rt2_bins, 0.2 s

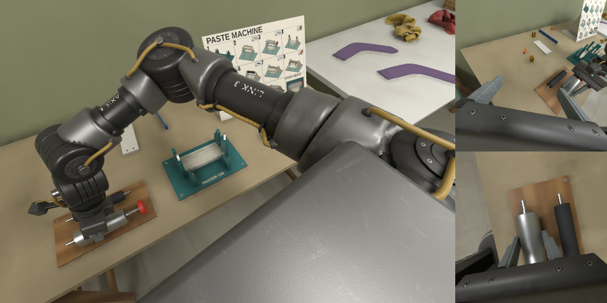R 430 150 839, 4 34 -94, 99 -10 0, 43. L 528 349 989, 47 -67 -57, -82 -57 0, 110. Base. Camera 109 -43 1391, 47 -35 -81, -59 -80 0

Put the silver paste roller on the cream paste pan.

0 128 125 150 128 128 128 178 128 128 128 128 128 128 0 128 128 128
